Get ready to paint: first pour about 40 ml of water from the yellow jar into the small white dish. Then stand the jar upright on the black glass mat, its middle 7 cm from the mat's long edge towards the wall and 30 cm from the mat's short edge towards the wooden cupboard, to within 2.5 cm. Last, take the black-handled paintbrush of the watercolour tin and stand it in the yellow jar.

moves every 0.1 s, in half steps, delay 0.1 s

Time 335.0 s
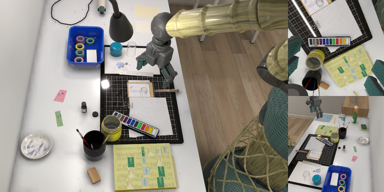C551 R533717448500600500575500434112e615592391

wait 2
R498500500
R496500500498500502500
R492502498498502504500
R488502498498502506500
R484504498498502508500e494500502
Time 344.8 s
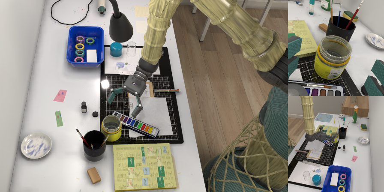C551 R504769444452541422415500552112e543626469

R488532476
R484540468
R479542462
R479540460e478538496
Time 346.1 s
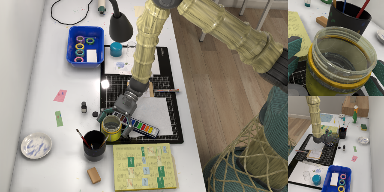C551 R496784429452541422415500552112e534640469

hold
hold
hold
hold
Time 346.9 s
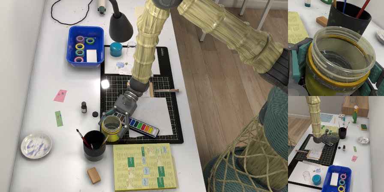C551 R496784429452541422415500552082e534640469

hold
hold
hold
hold
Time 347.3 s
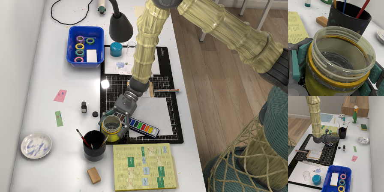C551 R496784429452541422415500552082e534640469

hold
hold
hold
hold
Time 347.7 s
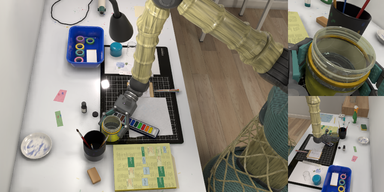C551 R496784429452541422415500552082e534640469

hold
hold
hold
R500486500
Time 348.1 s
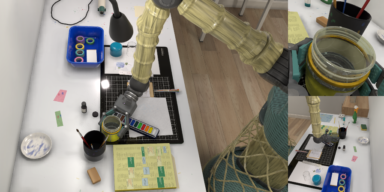C551 R496784429452541422415500552082e534640469

R500472500
R498458500
R492446502
R472438512e528452486
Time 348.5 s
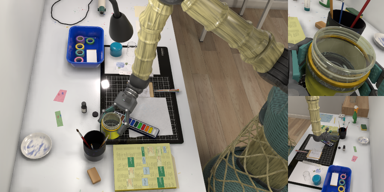C551 R495776429452541422415500552082e538633468

R452440521e526458488
R430454529e516476496
R414468535e504494502
R407480539502500500500e496506500
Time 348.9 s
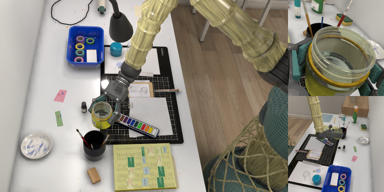C551 R483766434453541422415500552082e542627466

R407488537506498498500e490514494
R404492531510496496500e486520482
R402498527514494494500e480526470
R402506519520494494500e475532456
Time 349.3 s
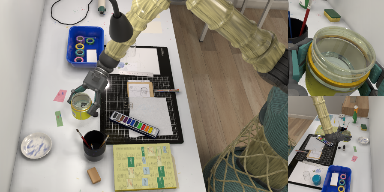C551 R462764442457546423413500549082e540630465

R404510511524494492500e475536444
R418512495526494490500e479536428
R432514477530496490500e483534414
R447516461530498490500e489532402
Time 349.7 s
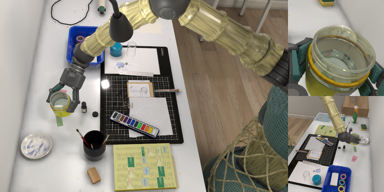C551 R440768443466565432410499543082e534640448

R461516451530500490500
R473514450532500490500
R479512454532500490500
R485514462530502492500
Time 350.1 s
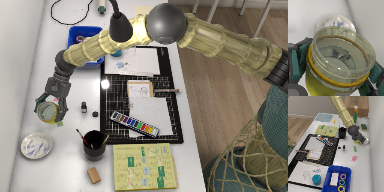C551 R433772435473580446409497542082e534644431

R490518470528502492500
R492518482524500492500
R492518490522500492500e495556444
R492520498520500492500
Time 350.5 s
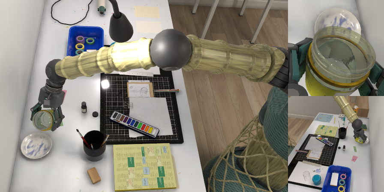C551 R431775429479591465409495542082e535655411

R492520502518500492500
R498512500516500494500
R504504498514500496500
R506502498512500496500
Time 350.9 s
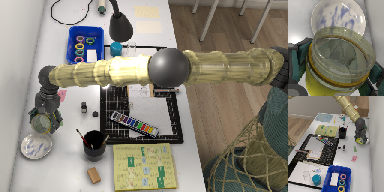C551 R429779429484596477409495541082e535661403

R504502498510500496500
R500502500508500498500
R498504502506500498500
hold
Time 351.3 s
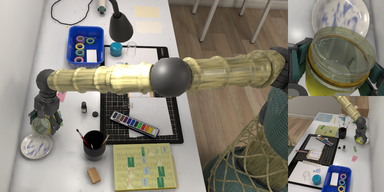C551 R430780429486597482409494541082e536664400

hold
hold
R502496500
hold
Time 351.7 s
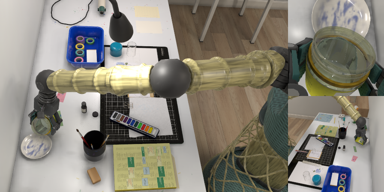C551 R430781429486598483409494541082e536665399

R502496500
hold
hold
hold
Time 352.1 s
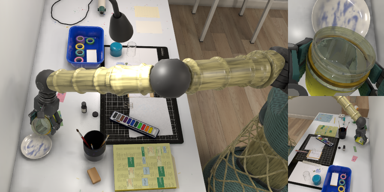C551 R430780429487598483409494541082e536665399

hold
hold
hold
hold
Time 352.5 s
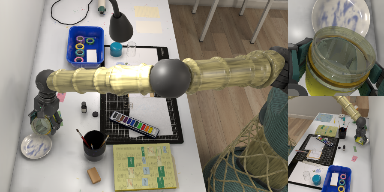C551 R430780429487598483409494541082e536665399

hold
hold
R502498500504500498500
R502500500508500498500
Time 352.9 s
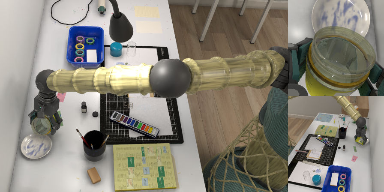C551 R430780429487598483409495541082e536665399

R500500498508500498500
R500498498508500498500
R502500500508500498500
R502500498508500498500
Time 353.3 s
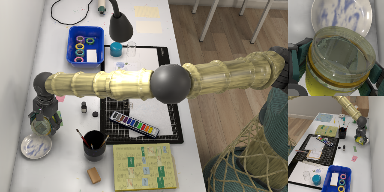C551 R430781429489599490409494540082e536669396

R502500498506500496500
R502500500506500496500
R502500500508500498500
R500500498508500498500
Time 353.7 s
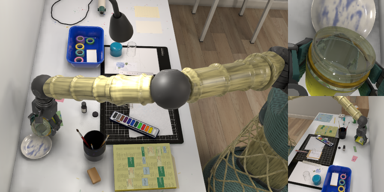C551 R430782429491599494409494540082e537671394

R500498498508500498500
R502496500506500498500
hold
R502498500502500500500
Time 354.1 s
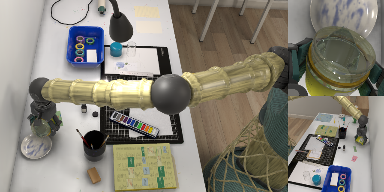C551 R430782429493600500408494540082e537674392

hold
hold
R502496498502500500500
hold
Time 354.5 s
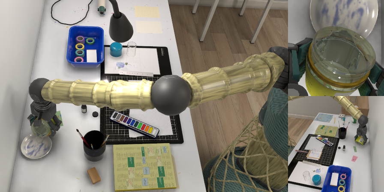C551 R430782429493600500409493540082e537674391

R502496500502500498500
hold
R500498500
hold
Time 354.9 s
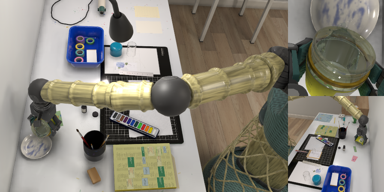C551 R430782429494600502408494540082e537675391

R502496500502500500500
R502496500
R500496500502500500500
hold
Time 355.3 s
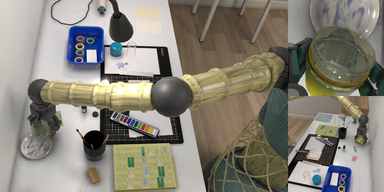C551 R429782429494600503408494540082e537675391

R502498500502500500500
hold
R502496498
R502496498502500500500
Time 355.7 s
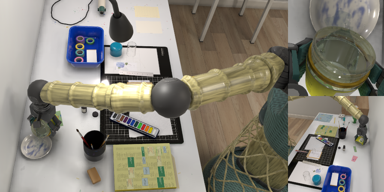C551 R429782429494600504408493540082e537676390

hold
hold
R500496500502500498500
hold
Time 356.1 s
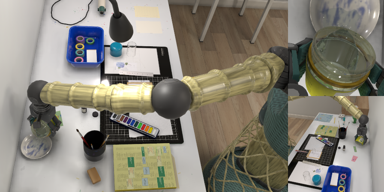C551 R430782429495600505408493540082e538676390

hold
hold
R502496500502500500500
hold
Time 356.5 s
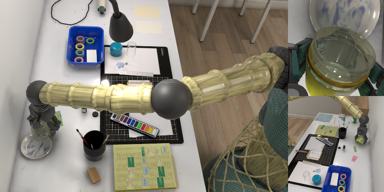C551 R429782429496600505408494540082e537677390

R502498498
R502498498502500500500
hold
hold
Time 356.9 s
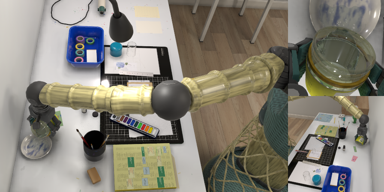C551 R429782429496600507408493539082e538677389

hold
R502498500502500500500
hold
R500496498502500498500
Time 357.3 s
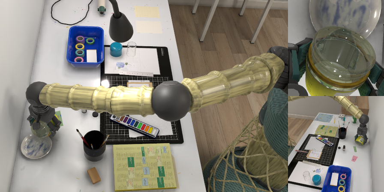C551 R430782429496600508408493539082e538678389

hold
R502498500502500500500
hold
R502496500502500500500
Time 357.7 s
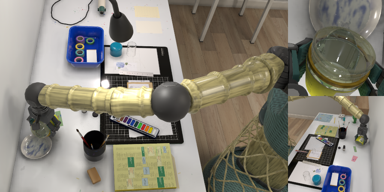C551 R429782429497600509408493539082e538679389

hold
hold
R502496500502500500500
hold
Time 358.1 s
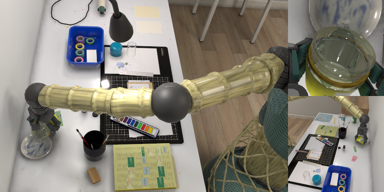C551 R429782429497599510408493539082e538679389

hold
R500496500502500500500
hold
hold
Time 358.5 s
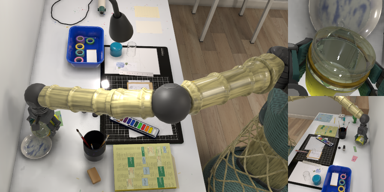C551 R429782429497599511408493539082e538680388

R502496498502500498500
hold
hold
hold
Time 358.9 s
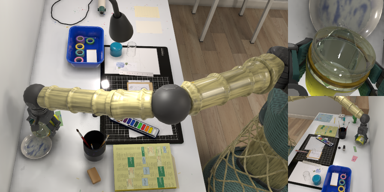C551 R429782429498599512408493539082e538680388

R502498500502500500500
hold
hold
hold
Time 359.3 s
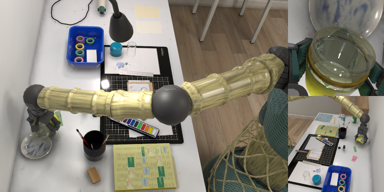C551 R429782429498599513408493539082e538681388

R500496500502500500500
Re502510494
hold
hold
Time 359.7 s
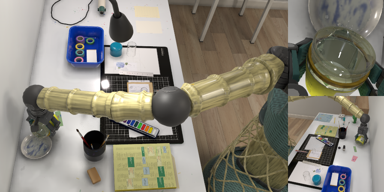C551 R429782429498599514408493539082e538682387

hold
hold
R502496500494500502500
R502494500484500506500
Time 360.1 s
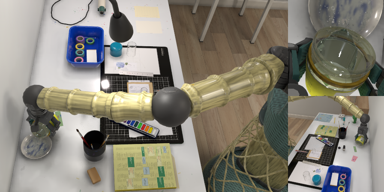C551 R429782429498599513408493539082e538682387

R504490502476500510500
R504486502470500512500
R502480500464500515500
R502474502458500515500e487422572
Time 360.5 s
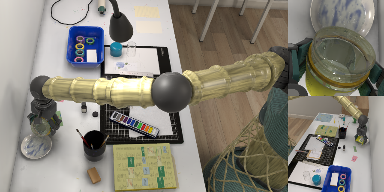C551 R429780429490599494409493540082e537672392

R502466500454500517500e487418586
R504462502454500519500e489418598
R512460510454500519500
R524460522452502519500
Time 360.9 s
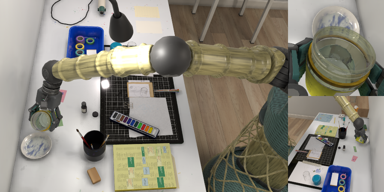C551 R430774429477590462410495542082e535654410

R547462543454504519500e502424644
R569466563456506519500e510430652
R587468579456506519500e514442664
R595472587456506519500e518460662
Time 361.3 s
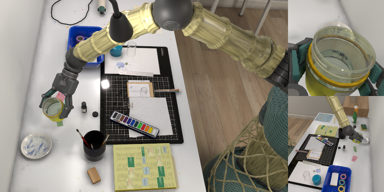C551 R441766439463568436412497548082e535638440

R597480591460506517500e522478650
R597486593468506514500e522490630
R597496591478502510500e519496598
R599506591488500504500e513502570
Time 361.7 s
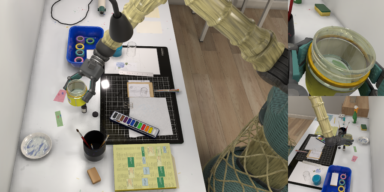C551 R461762459452544424415499553082e540631472

R599512589e511504554
R597514585e505508542
R593514581e501516536
R585516573e497522536
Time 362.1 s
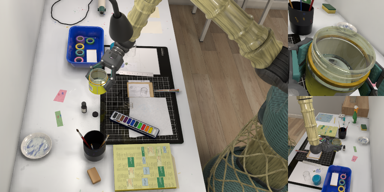C551 R481766478452541422415500553082e543630484

R573524561e493534540
R559534549e487544542
R543546535500500500500e483554542
R524552522
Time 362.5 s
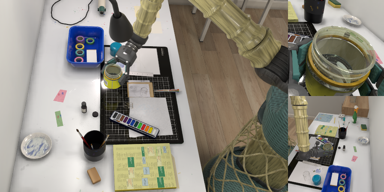C551 R495772491452540422415500553082e543634491

R512550512
R504542506
R502532502
R502520500
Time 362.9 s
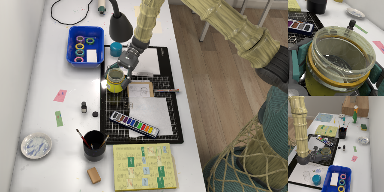C551 R497783493452540422415500553082e540645499

R502508498
hold
hold
R502498498
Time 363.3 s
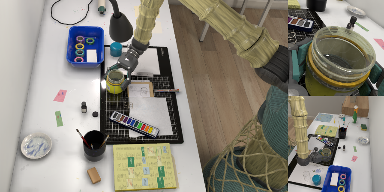C551 R497784493452540422415500553082e540645499

hold
hold
hold
R502500500500500500526
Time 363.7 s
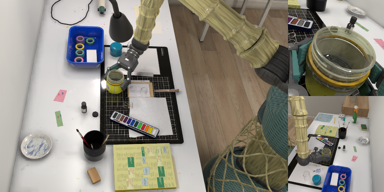C551 R497784493452541422415500553082e540645499

hold
R502500498
hold
hold
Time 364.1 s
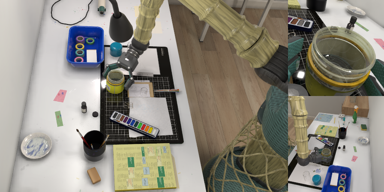C551 R497784493452541422415500553108e540645499

R504494502
R508486506
R512464512
R514438518
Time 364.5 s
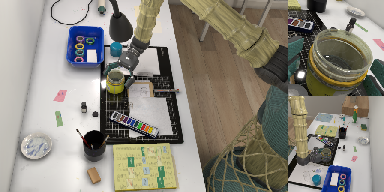C551 R498782494452541422415500553108e540644498

R516420520
R518412520
R514430514
R508468504
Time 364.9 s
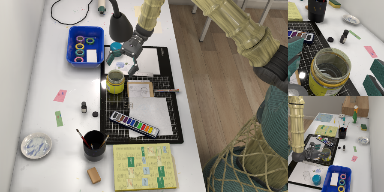C551 R501765499452541423415500553108e545632491

hold
R498504500
hold
hold
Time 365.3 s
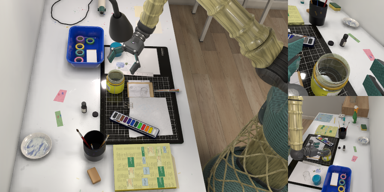C551 R502762499452541422415500553108e545630490

hold
R492510506
R494508504
R498504502
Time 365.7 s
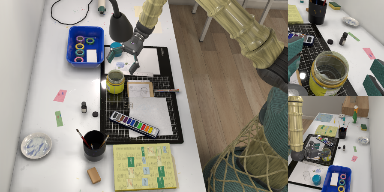C551 R501764500452541422415500553108e545632492

hold
hold
hold
R508494484506490502460e490510488
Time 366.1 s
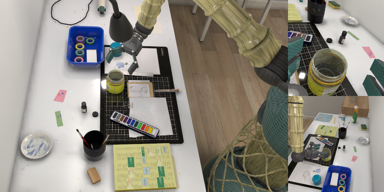C551 R500765501452541422415501553108e545632492

R508496472512478504460
R507498460520466504460
R509500452526456504460
R511500444528446504460
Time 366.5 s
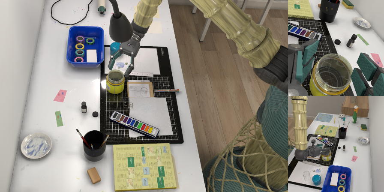C551 R502765493470550419405492531056e543629480

R511500440532442504460e477510420
R509500440534442504460e479510406
R507502440532442504480e481514402
R507504442532440504500
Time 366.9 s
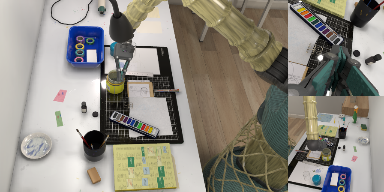C551 R504765480502569427402487485000e542626458

R507504444532440504500
R505508442532440504500
R503512442532442504500e504522374
R501522438528444506500e512524372
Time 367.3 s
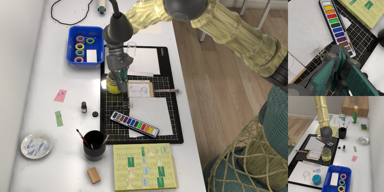C551 R506765468525583450417492445000e542627438

R501536434524446508500e518522382
R505546432518452510500e521522400
R509548430512460512500e519520418
R509544436508468512500
